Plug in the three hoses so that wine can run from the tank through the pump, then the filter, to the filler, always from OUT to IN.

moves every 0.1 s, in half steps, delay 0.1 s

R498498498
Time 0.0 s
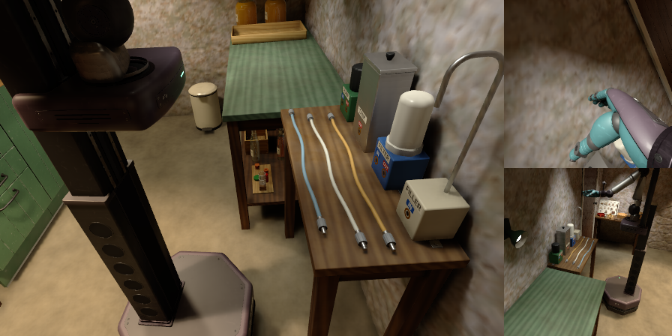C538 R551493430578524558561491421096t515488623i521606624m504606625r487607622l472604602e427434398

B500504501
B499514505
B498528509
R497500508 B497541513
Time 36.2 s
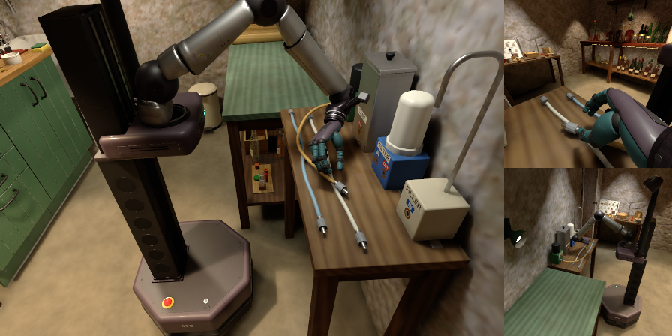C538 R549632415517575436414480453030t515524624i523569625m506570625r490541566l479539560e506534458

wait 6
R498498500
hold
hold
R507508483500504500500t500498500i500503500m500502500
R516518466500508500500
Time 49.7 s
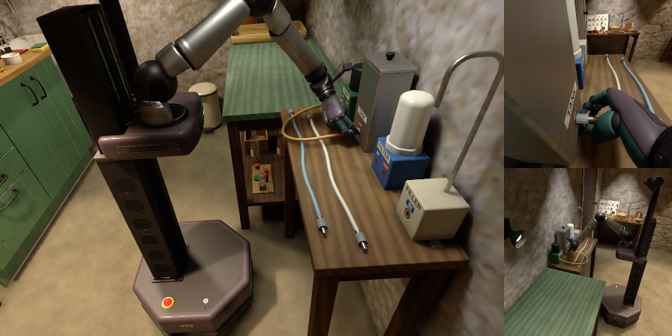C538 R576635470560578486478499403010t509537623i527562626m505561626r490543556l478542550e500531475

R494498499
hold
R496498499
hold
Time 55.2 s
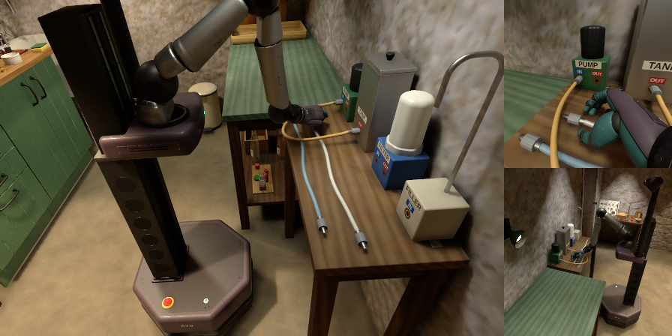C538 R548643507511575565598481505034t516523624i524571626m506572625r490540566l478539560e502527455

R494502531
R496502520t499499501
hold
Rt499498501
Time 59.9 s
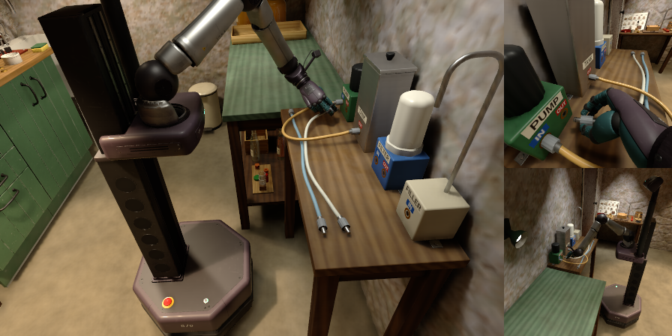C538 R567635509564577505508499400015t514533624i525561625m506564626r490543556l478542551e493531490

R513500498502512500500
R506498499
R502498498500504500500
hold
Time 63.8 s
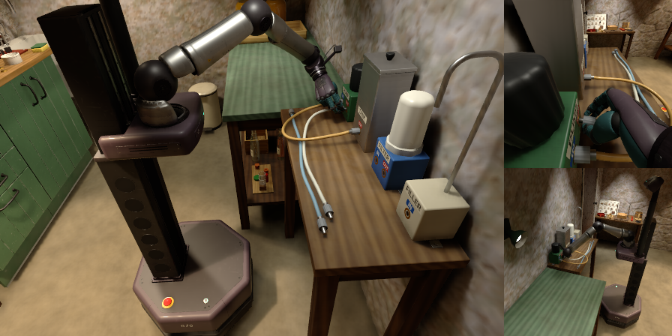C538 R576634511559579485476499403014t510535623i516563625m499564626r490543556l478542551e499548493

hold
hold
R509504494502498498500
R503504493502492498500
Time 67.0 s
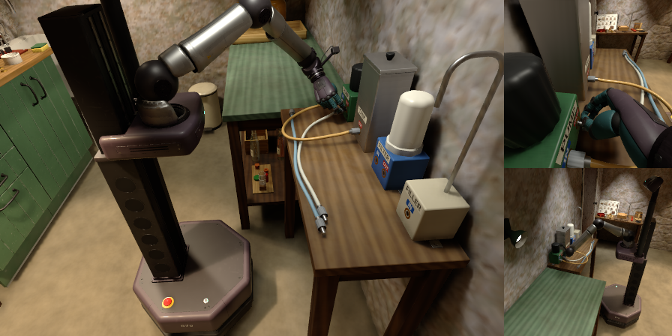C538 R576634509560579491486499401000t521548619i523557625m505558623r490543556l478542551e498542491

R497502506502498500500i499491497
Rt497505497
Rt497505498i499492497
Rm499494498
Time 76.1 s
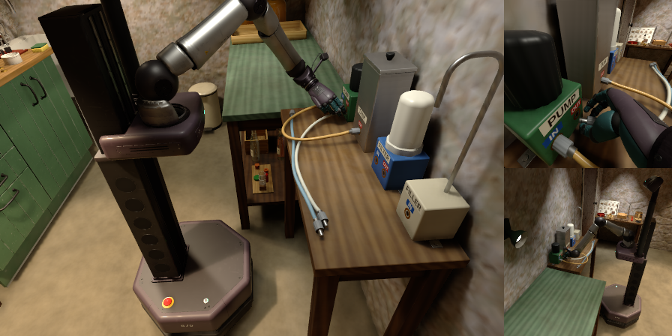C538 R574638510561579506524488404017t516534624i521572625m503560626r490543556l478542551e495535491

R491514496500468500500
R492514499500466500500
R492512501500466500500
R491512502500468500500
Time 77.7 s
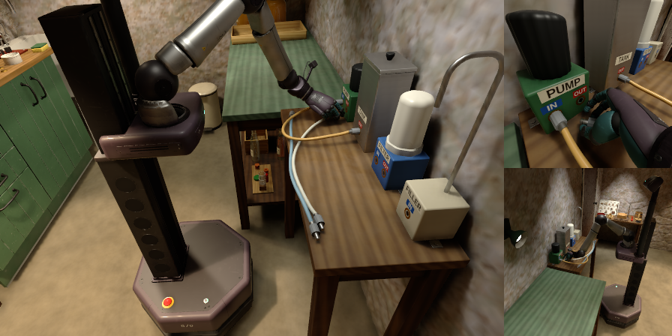C538 R572642513555579527556489418017t514531624i521572625m502554624r490543556l478542551e493531489

R498498512500474498500t500509499e494492501
R498498512500472498500t500511498
R496498511500472500500m501495497
R497498507500478500500t499504499
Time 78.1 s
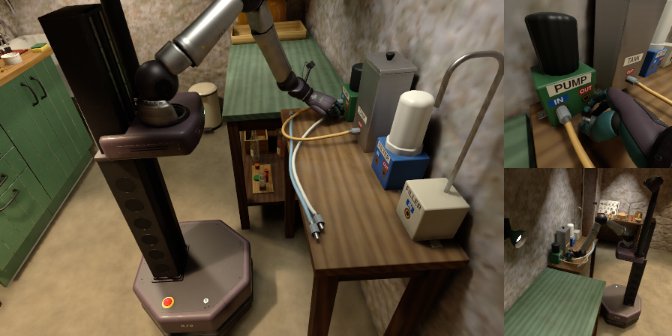C538 R572642515551579534567488427008t515538624i521572625m503551622r490543556l478542551e493530489

hold
hold
R498498500
hold
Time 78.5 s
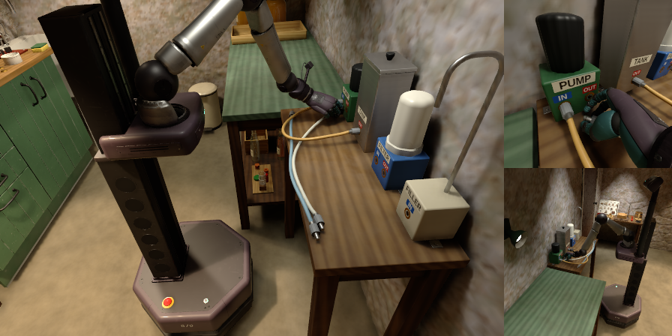C538 R571642516549579537571488431008t515538624i521572625m503550622r490543556l478542551e493529488

hold
Rt499497500m500498499
Rt500499500m500499500
R498496498t500498500i500502500m500502500
Rt500497500i500505500m499505500
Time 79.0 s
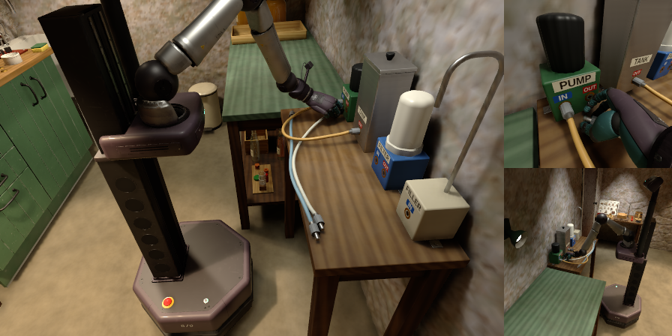C538 R571642516549579537571488431010t515536624i521572625m502550622r490543556l478542551e493529488

Rt500486500i500510500m498517502r500499502l500499501
Rt500484500i501506500m501519503r500500504l500500503
Rt500484500i502500500r500499505l500499503
Rt500494500i501495500m503507501r500497505l501498506
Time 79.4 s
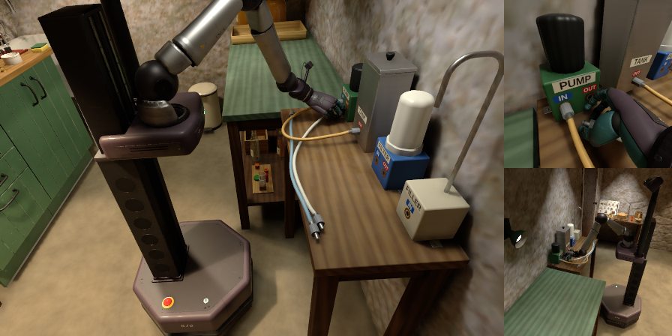C538 R571642516549579537571488431036t515522624i522580625m502568624r490543559l478541553e493529488

Rt500501500i502495500m503503501r500497504
R500496498i501495500m503501501r500499504
R498490498r500500502l500500502
R499480496m501500500r500500502
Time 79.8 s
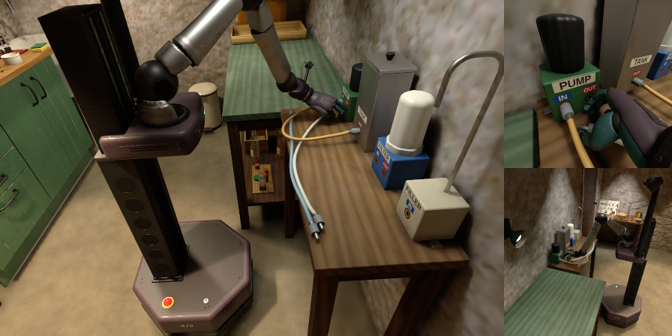C538 R572642516549579537571488431038t515520624i524574626m506572625r490540564l479539558e492529488

R492468488500498500500i500499500
R484454477500492500500r500500501
R478446467500484500500
R471444460500478500500
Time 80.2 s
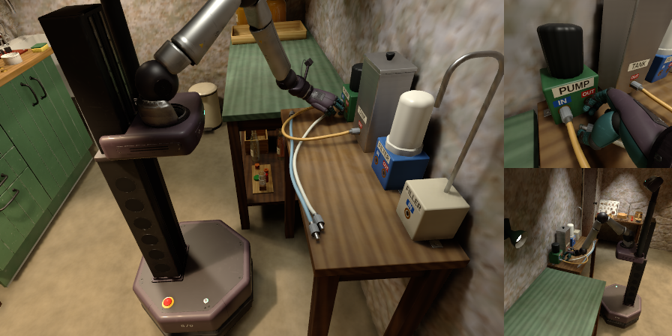C538 R570637514548579538573488432036t515521624i524572625m506572625r490540566l478539559e490523485

R471450460500476500500
R472460464500478500500
R478472476502484500500
R486484485
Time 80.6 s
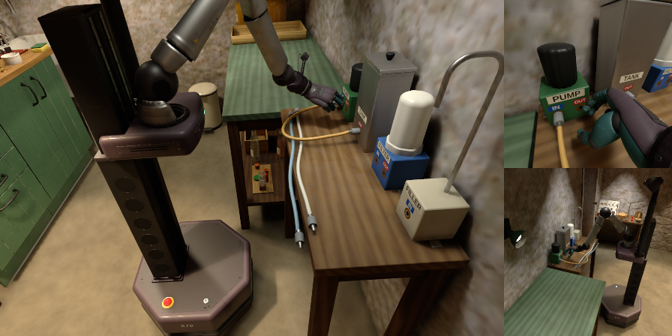C538 R566630509543579544580488442036t515521624i524572625m506572625r490540566l478539559e487515477

R493490493
R497496495500498500500
hold
R498498498
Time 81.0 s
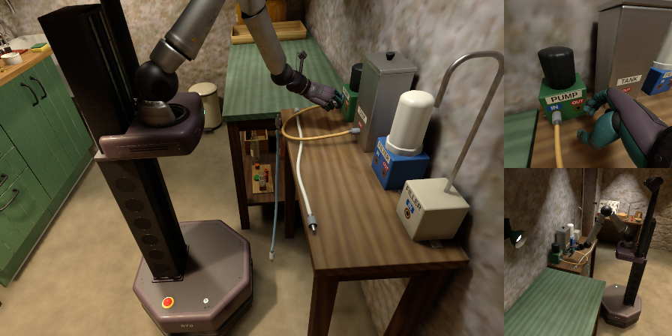C538 R565628508542579545582488444036t515521624i524572625m506572625r490540566l478539559e487514475

hold
hold
hold
hold
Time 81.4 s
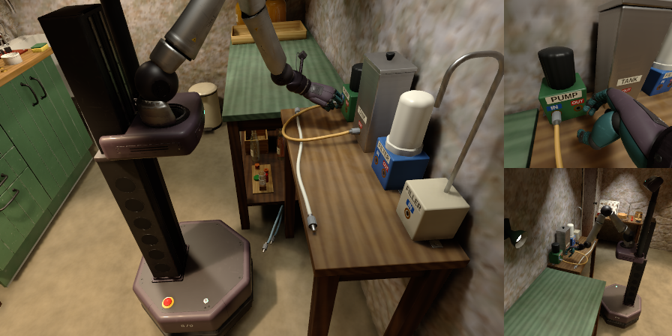C538 R565628508542579545582488444036t515521624i524572625m506572625r490540566l478539559e487514475

hold
hold
hold
hold
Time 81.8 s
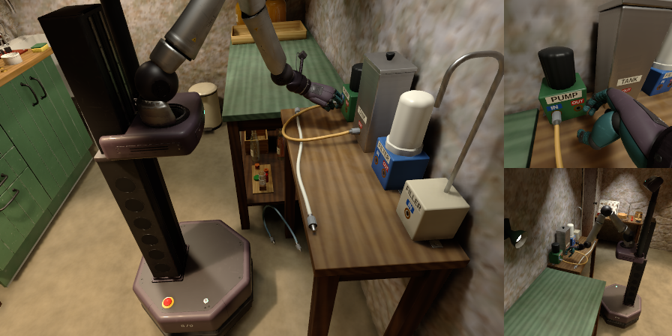C538 R565628508542579545582488444036t515521624i524572625m506572625r490540566l478539559e487514475

hold
hold
hold
hold
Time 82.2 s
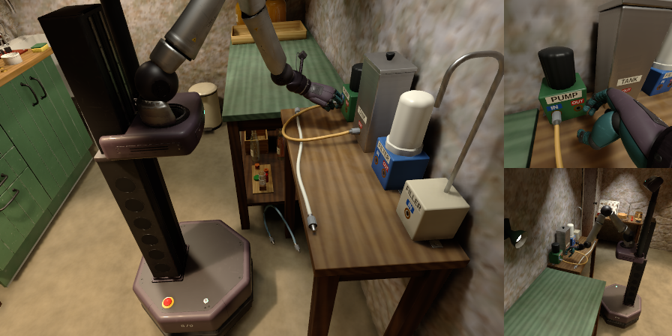C538 R565628508542579545582488444036t515521624i524572625m506572625r490540566l478539559e487514475

hold
hold
hold
hold
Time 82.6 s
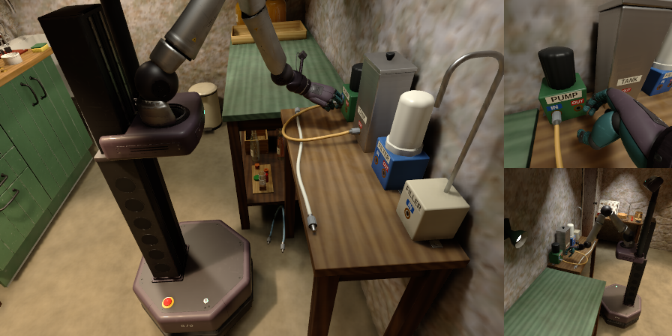C538 R565628508542579545582488444036t515521624i524572625m506572625r490540566l478539559e487514475

hold
hold
hold
hold
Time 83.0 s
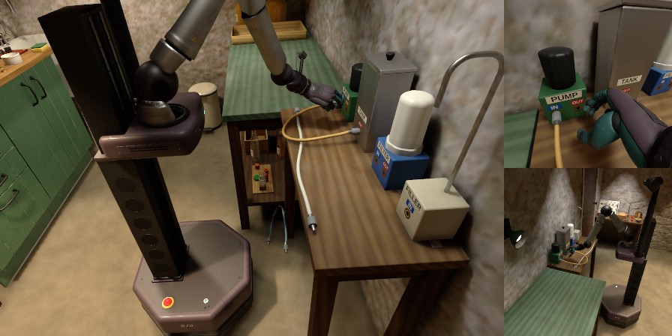C538 R565628508542579545582488444036t515521624i524572625m506572625r490540566l478539559e487514475

hold
hold
hold
R488494479t500502500i500498500m500499500
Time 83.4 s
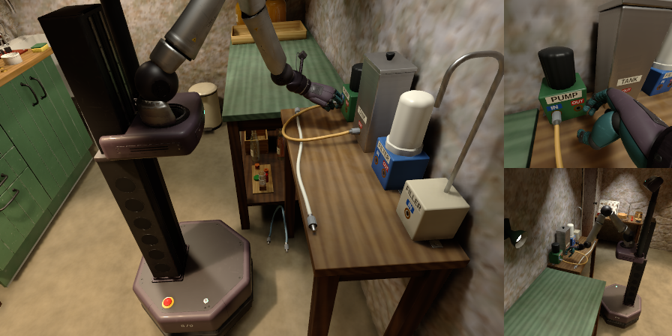C538 R565628508542579545582488444036t515521624i524572625m506572625r490540566l478539559e487514475

R477490459500498500500t501511498i499494499m500494498r500501499l501500499
R464484432500492498500t500504500i500498500m500498500r500501500l501500500
R453480414500486498500t501513497i499493498m500493498r500500498l500500499
R442480396501480496500t500501500i500498500m500499500r500500501l500500501
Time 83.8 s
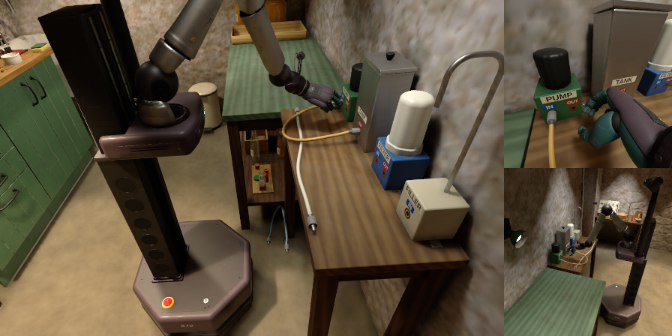C538 R562627501541579546583488446026t516527623i523568625m506569625r490541565l479539559e486511469

R434480384501474496500t499496501i501502501m500502501
R429484377501470494500t499492502i501504501
R428488375501468494500m500502501
R426494374501466494500
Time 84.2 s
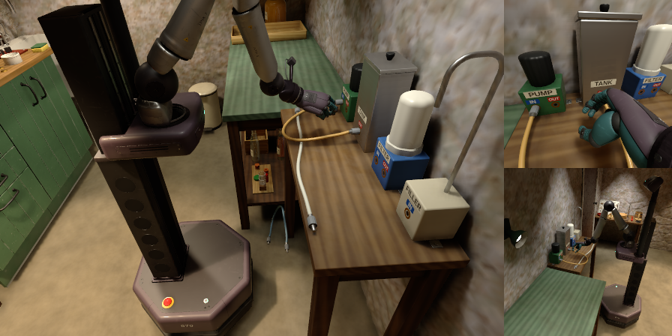C538 R552624483537578551589485457029t515526624i524569625m506569625r490540566l479539560e484506451

R426498374501466494500
R426506374503466494500
R425512376503466494500e483512385
R431516381503470496500e485518395
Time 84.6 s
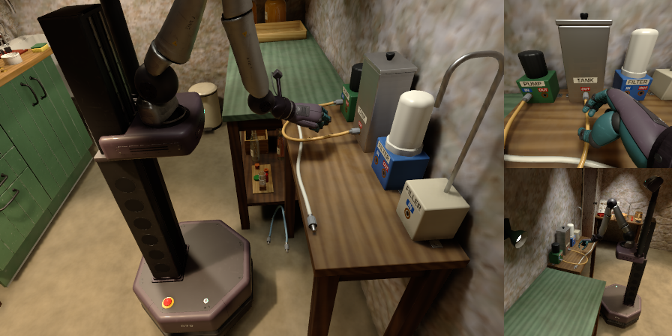C538 R541624463530576557595482474030t515524624i524569625m506569625r490540566l479539560e481506431

R435518388503474496500e486520410
R448518399500480498500
R460518409500486498500
R473518426
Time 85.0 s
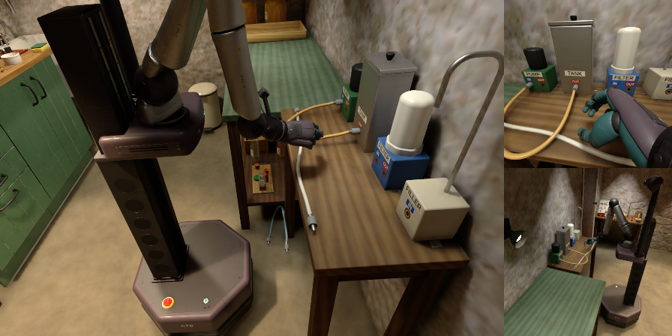C538 R531627446524575561597481486030t515524624i524569625m506569625r490540566l479539560e479509418

R483516440
R491512462
R494506479
R498502491
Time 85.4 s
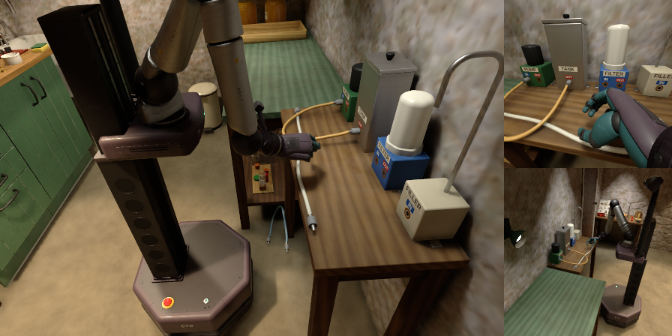C538 R529629437522575562597480489030t515524624i524569625m506569625r490541566l479539560e479512413

hold
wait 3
R498500502
R497500504
hold
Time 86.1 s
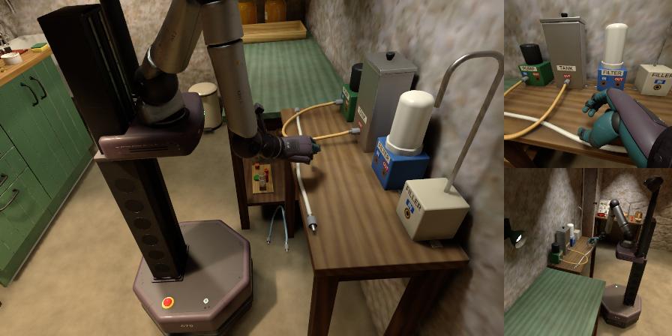C538 R529630436522575562597480489030t515524624i524569625m506569625r490540566l479539560e479512413

hold
hold
hold
R497510516500502500500
R496522534500506500500
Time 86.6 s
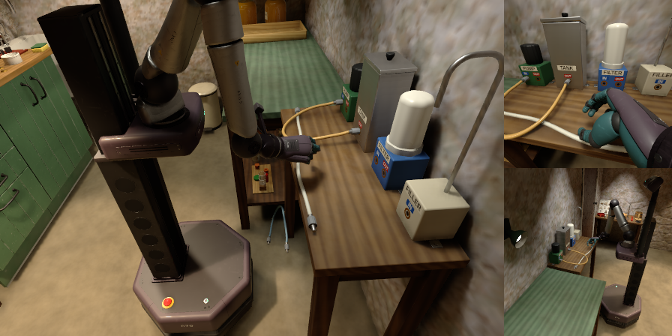C538 R529630436523575562597480489030t515524624i524569625m506569625r490540566l479539560e480512413

R495540550500510500500
R494550556500512500500
R493554550500510500500
R495554536
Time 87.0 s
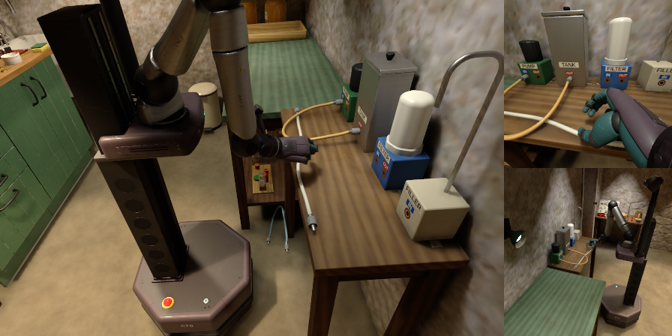C538 R528636444525575561597480484030t515524624i524569625m506569625r490540566l479539560e486518413

R496546522
R498534512
R499522506
hold
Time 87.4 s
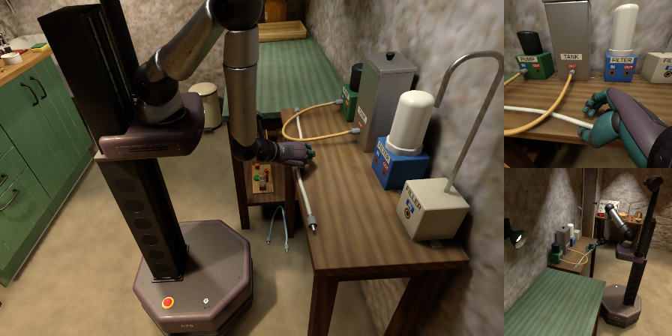C538 R528643447527575561596480482030t515525624i524569625m506569625r490540566l479539560e491525412

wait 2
Rt497498500
Rt496497500
R498502502
Rt495497501
Rt496501501i500495500m500495500
Rt497502501
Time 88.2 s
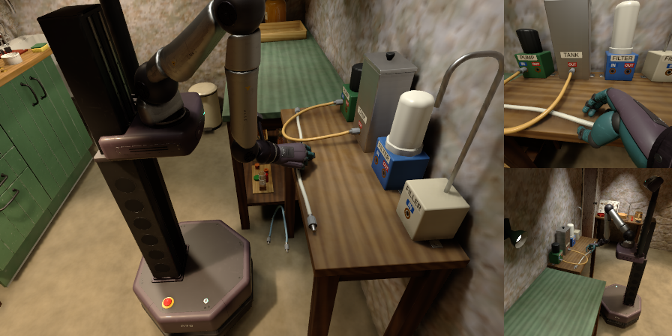C538 R528643448526575561596481482028t517526624i524569625m506569625r490540566l479539560e492525412

Rt498503500i500495500m500495500
Rt498504500i500495500m500495500
Rt497504500i500495500m500495500
Rt497504500i500495500m500495500
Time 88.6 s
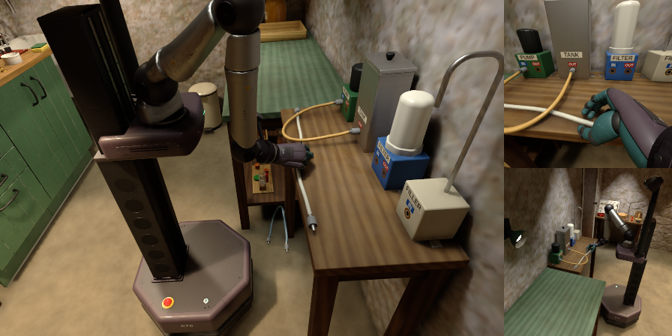C538 R528644448527575561596481482018t517530624i524562625m506563625r490540566l479539560e492525412

Rt498504500i500495500m500494500
Rt498505500i500495500m500494500
Rt499505500i500495500m500494499
Rt499505500i500495500m499493499
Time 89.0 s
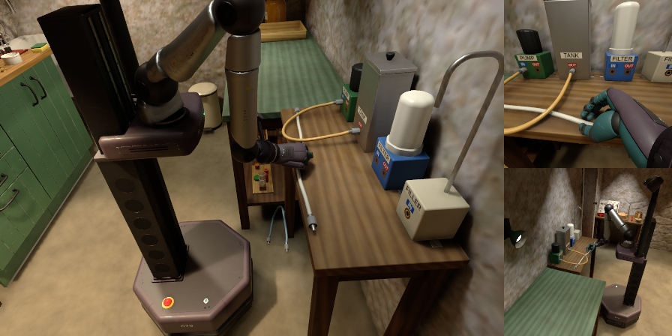C538 R528643447527575560596480482008t515535625i524556626m507559626r490540566l479539560e492526412

Rt500505500i500494500m499493499
Rt500506500i500494500m499492499
Rt500508499i499494498m500492498
Rt500509499m500493498
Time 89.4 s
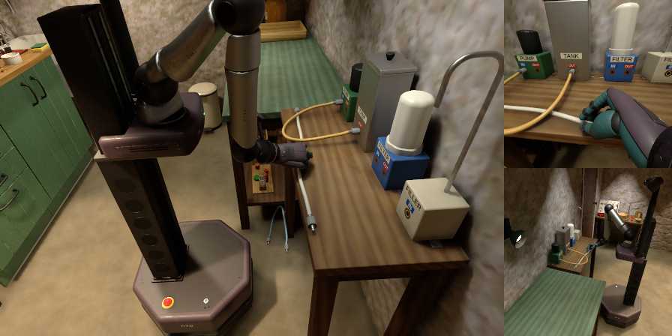C538 R528643447527575560596479482002t515537626i524549625m507558627r490540566l479539560e492525412

Rt500510497m499493497
Rt501519493i498494498m498488494r500500498l500500498
Rt502528488i496490496m498483492r500500497
Rt503530486i496489495m498482491l501500497
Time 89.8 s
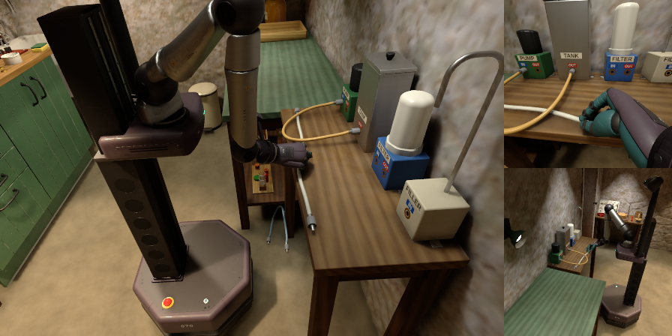C538 R528643447527575560596480482000t515539626i523547624m508559627r490540564l479539558e492525412

R500504502r500500497
R509502496r500500497l501501497
R521502486500498500500
R539500475500498500500r500500497l500500498
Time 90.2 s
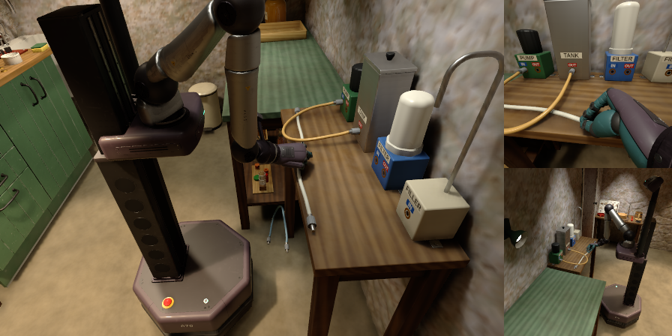C538 R529643447527575561596480482000t516539625i522546624m508558627r490540561l479540555e492525412

R554500463500498500500l500500498
R564500453500496500500r500501497l500500498
R568500450l500501498
R571500448500496500500r500501498l500501498
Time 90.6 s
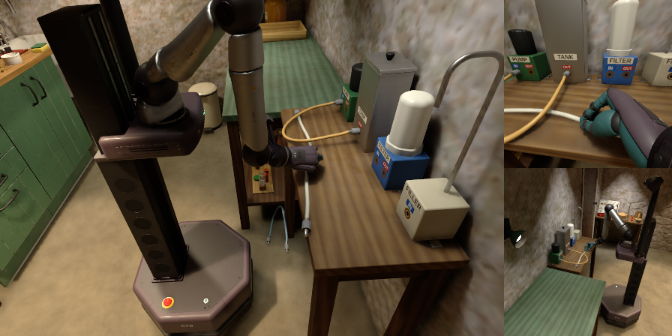C538 R538643441525575561597480484000t516539625i522546624m508558627r490541558l479540553e491525411

R569500448
R564500451498496500500r499501499l500501499
R557502458
R545502466r499501499
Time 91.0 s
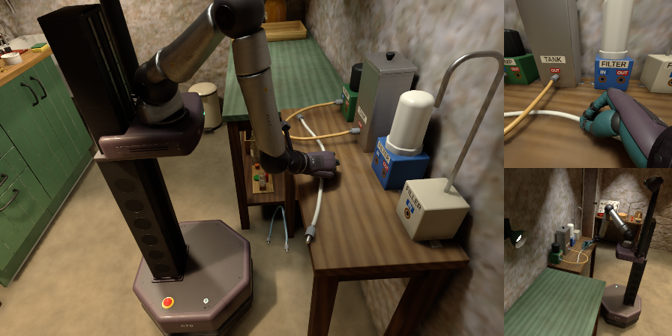C538 R549643434524575562597480487000t516539625i522546624m508558627r490542556l478542551e492527410

R535502474r500501499
R522502482500500502500
R512502490
hold
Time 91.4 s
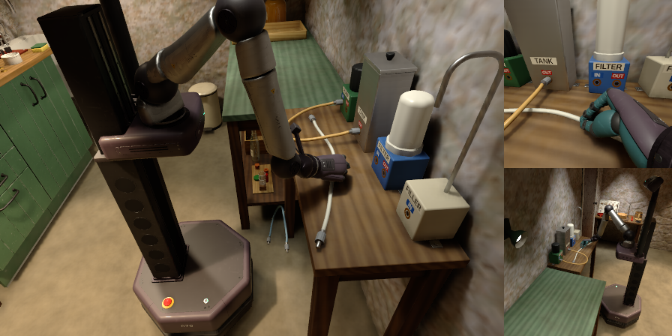C538 R553643431523575562597480487000t516539625i522546624m508558627r490543556l478542551e492528409

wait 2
Rt503529487
Rt502519492i500498499m498490494r500499502l500499501
Rt500499497i503516503m499503497r500498506l501498505
Rt500485499i503522501m500512498
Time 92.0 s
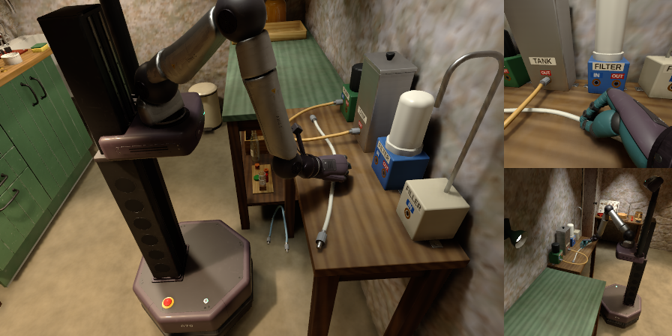C538 R554644430523575562597481487000t516539625i523548625m508560626r490541558l478541553e492528409

Rt499482500i501523501m500512499l501498506
Rt499484501i500522500m498509500r500500502l500499504
Rt498487500i499508499m498504500r500500502l500500503
Rt497489500i500501500m499500500r500500502
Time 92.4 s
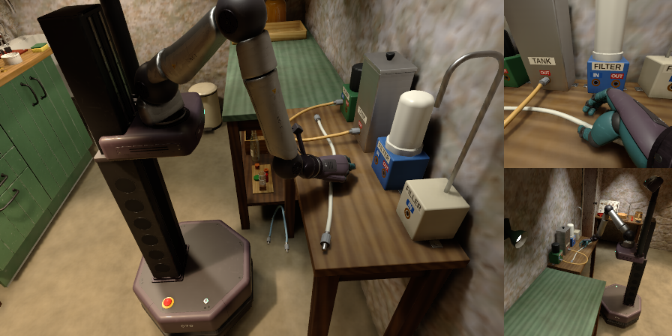C538 R554643430523575562597481487032t517526624i524574625m506573625r490541563l478539559e492528409

R496498501t497490500r500500502
R497484504t496491501r500500502
R496466509i500499500
R496444522500498498500
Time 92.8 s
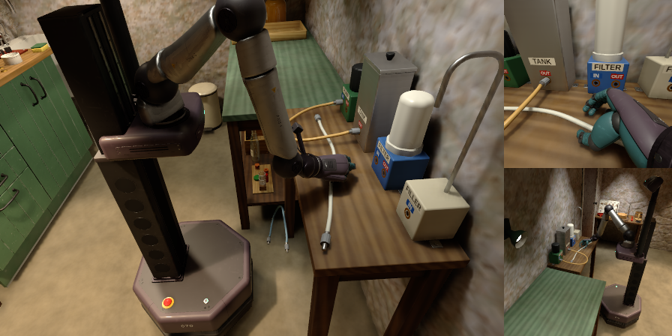C538 R554642431523575562597481487040t514517624i524572625m506571625r490541565l479539559e491527410

R497430538500496498500t500503501
R495424562500492498500t501506500
R494428586500490500500
R492440608500486500500t501504500
